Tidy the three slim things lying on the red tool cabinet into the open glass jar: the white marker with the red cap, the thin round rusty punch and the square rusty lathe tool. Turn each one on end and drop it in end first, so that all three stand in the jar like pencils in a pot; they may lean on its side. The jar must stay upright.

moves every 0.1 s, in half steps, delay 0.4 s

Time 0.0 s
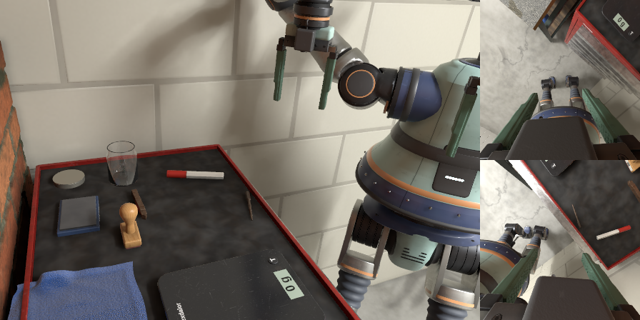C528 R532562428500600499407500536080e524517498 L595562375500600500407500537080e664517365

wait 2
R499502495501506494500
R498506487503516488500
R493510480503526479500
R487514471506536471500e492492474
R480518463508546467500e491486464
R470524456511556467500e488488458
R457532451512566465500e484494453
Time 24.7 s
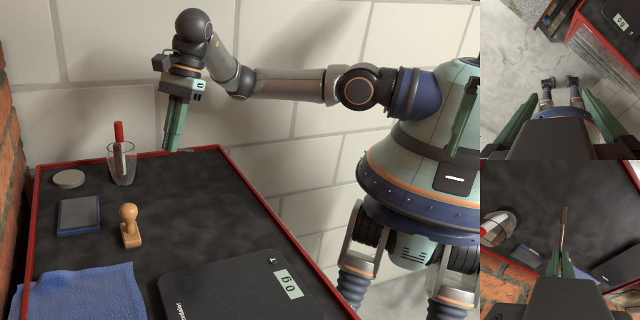C528 R468586416481594470585500447004e503572487 L595562375500600500407500537080e664517365

R466484522488530516500
R470484522491532515500
R472486523491534518500
R472486523491532518500
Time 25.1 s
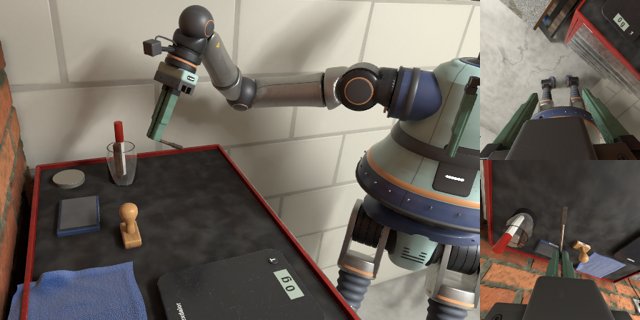C528 R459582420465587466569500428004e504578486 L595562375500600500407500537080e664517365

R473486521491532518500e505508510
R476486521493532519500e504498516
R480488521495532520500e504500512
R483488520496530519500
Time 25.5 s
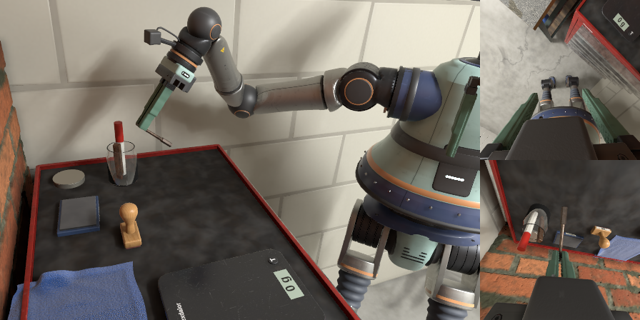C528 R453578425447579469550500413004e506583487 L595562375500600500407500537080e664517365

R483490520498532520500e501492510
R485490517499534521500e498478515
R489490514499532521500e497476510
R491492515500530519500e496482500
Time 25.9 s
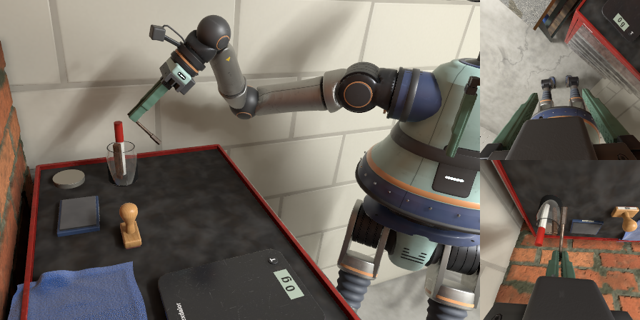C528 R447575430430569480528500404004e507584489 L595562375500600500407500537080e664518365

R491492515502532520500e492482493
R493492512502532520500e489472491
R495492509504532521500e486456492
R498494508505532519500e485440491
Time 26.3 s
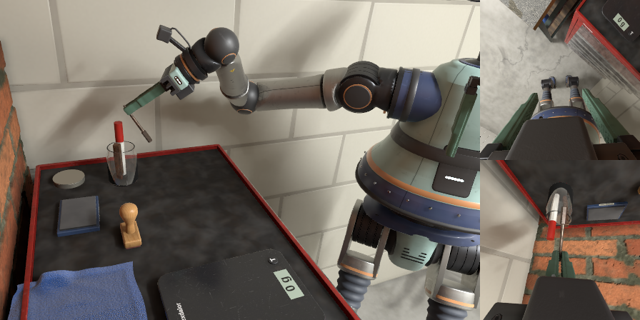C528 R444573433419559495507500400004e507581491 L595562375500600500407500537080e664517365

R498494508505532519500
R500494504508532519500
R501492503508532519500
R502494501508532519500e499378436
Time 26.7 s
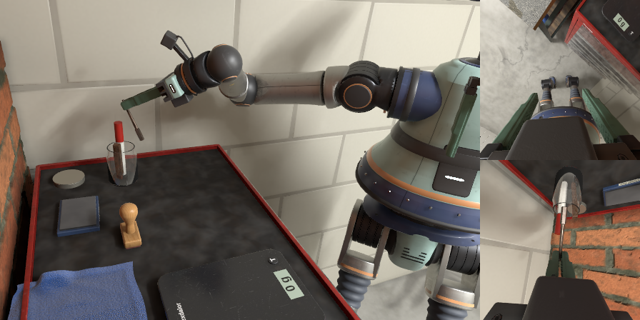C528 R443572436412544518480500402004e505575489 L595562375500600500407500537080e664517365

R504496498508532519500e504398419
R503496495510532518500e508422405
R504500493511530516500e511448400
R502504492511532513500e514466394
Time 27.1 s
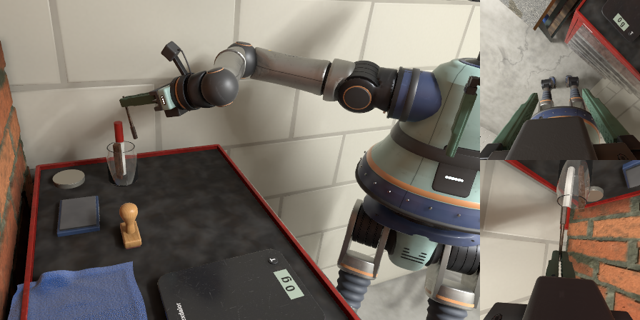C528 R442571437414530542457501410004e502552483 L595562375500600500407500537080e664517365

R501506491511528513500e513488401
R501506491507518509500e509500438
Re503502479
hold
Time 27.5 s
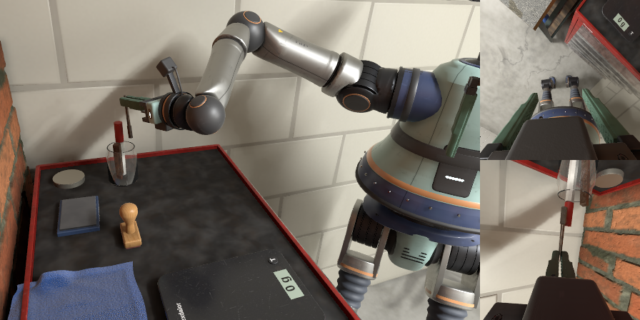C528 R442571437423517561438501421004e504535463 L595562375500600500407500537080e664518365

hold
R497512501
R495524501e501504487
R496540502e505502473
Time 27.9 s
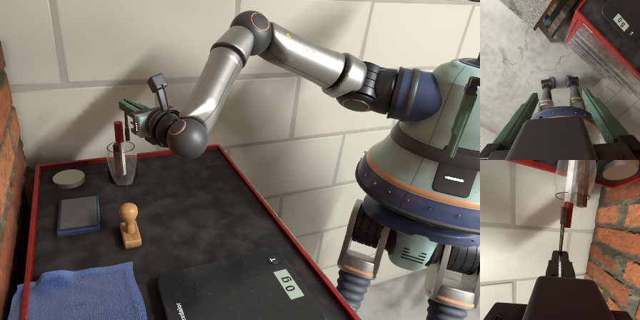C528 R443572436434508574425500433004e506534449 L595562375500600500407500537080e664518365

R498550499e507506465
R499560497e502520469
R500562500500498500500
R500550500
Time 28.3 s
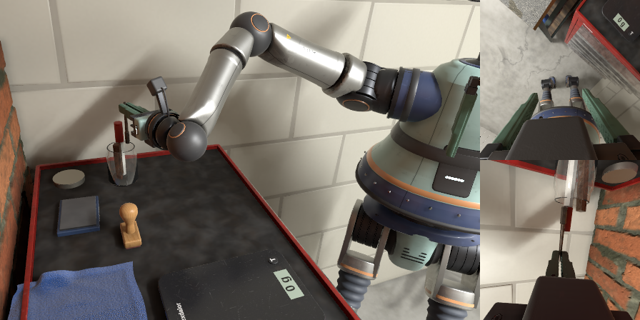C528 R442575436433508574426500433004e506534448 L595562375500600500407500537080e664518365

R500540500
R501528498
R500520500500500500510
hold
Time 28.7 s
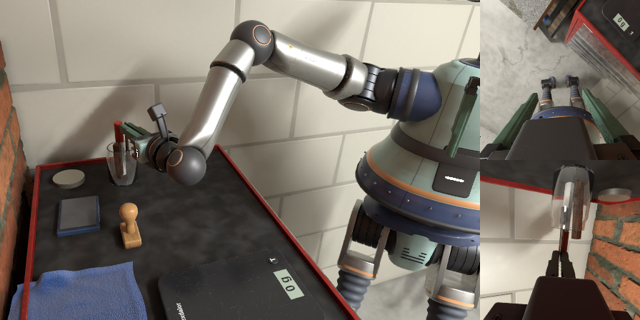C528 R442587436433508574426500433004e506538442 L595562375500600500407500537080e664518365

R500504500
hold
hold
hold
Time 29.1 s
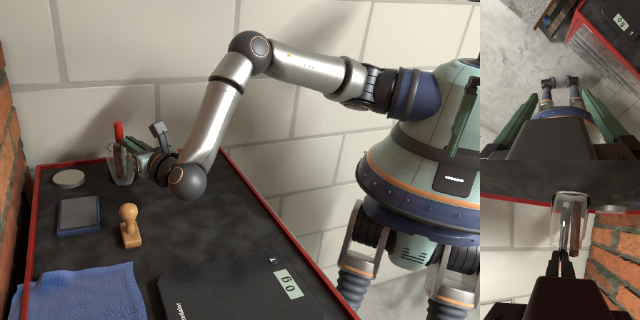C528 R442594436433508574426500433004e506542439 L595562375500600500407500537080e664518365

hold
hold
hold
R510486487
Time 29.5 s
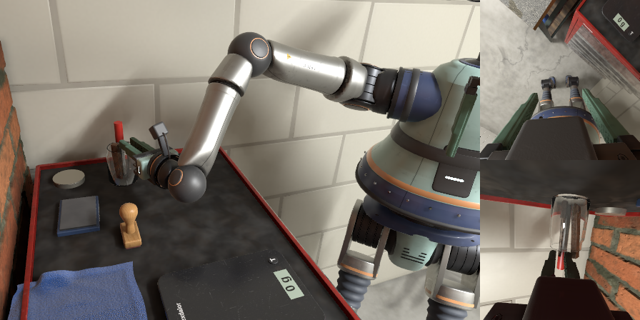C528 R442595436433508574426500433014e506542439 L595562375500600500407500537080e664518365

R524472472500500500540
R534458462500500500540
R537448457500500500540
R534436462500502500540
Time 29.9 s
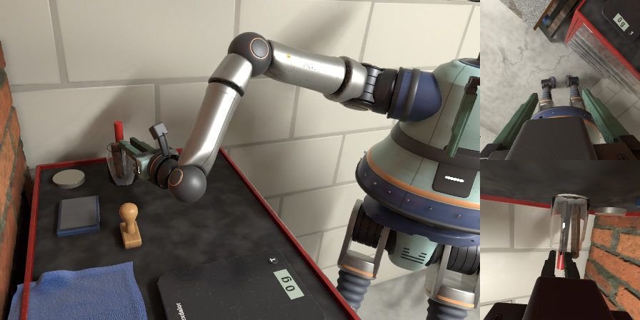C528 R442595436433508574426500433014e506542439 L595562375500600500407500537080e664518365

R529432471500502500540
R521436477500500500534
R512450488
R505470496
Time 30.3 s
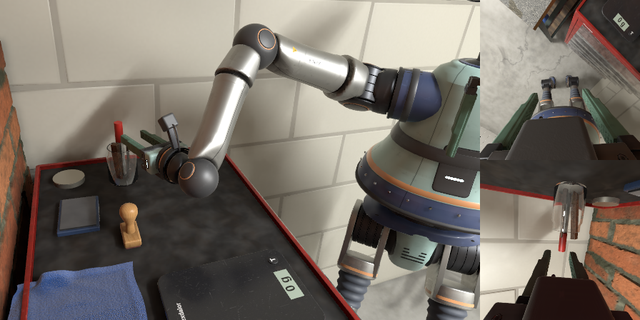C528 R449586429433508574426500433037e509537437 L595562375500600500407500537080e664518365

R501490498
hold
hold
hold
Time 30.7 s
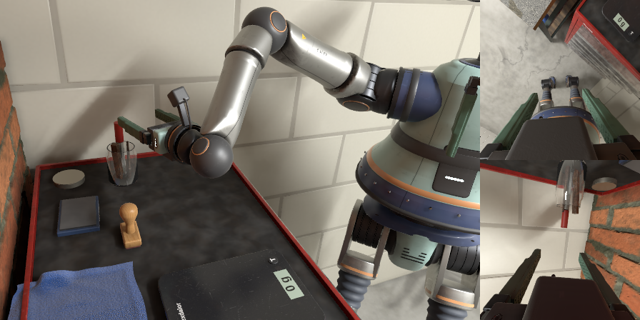C528 R453573424433508574426500433073e512529437 L595562375500600500407500537080e664518365

hold
hold
hold
hold
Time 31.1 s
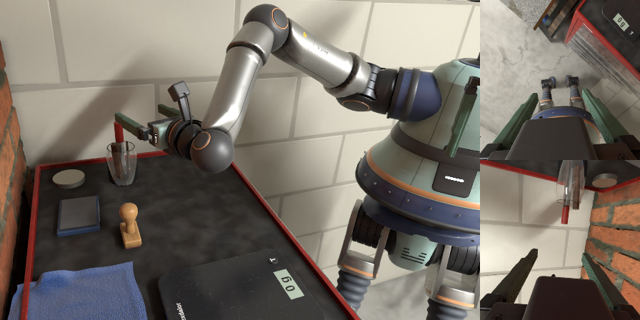C528 R453571424433508574426500433080e512529437 L595562375500600500407500537080e664518365

hold
hold
hold
hold
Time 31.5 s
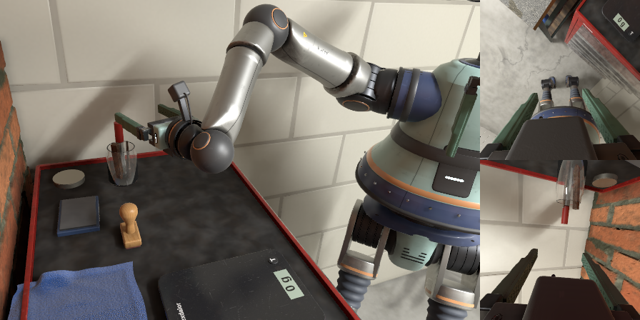C528 R453571424433508574426500433080e512529437 L595562375500600500407500537080e664518365

hold
hold
hold
hold
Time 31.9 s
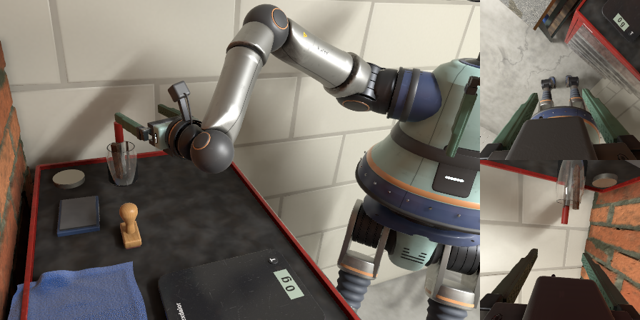C528 R453571424433508574426500433080e512529437 L595562375500600500407500537080e664518365

hold
hold
hold
hold
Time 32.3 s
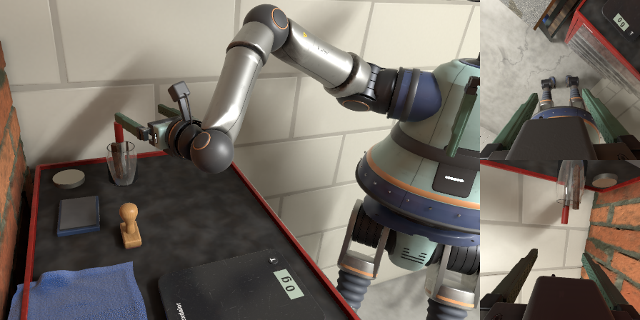C528 R453571424433508574426500433080e512529437 L595562375500600500407500537080e664518365

hold
hold
hold
hold
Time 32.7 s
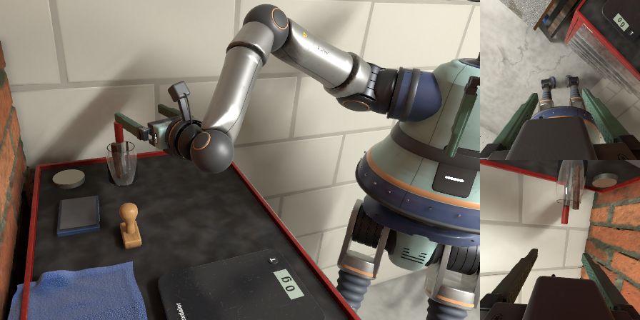C528 R453571424433508574426500433080e512529437 L595562375500600500407500537080e664518365

done
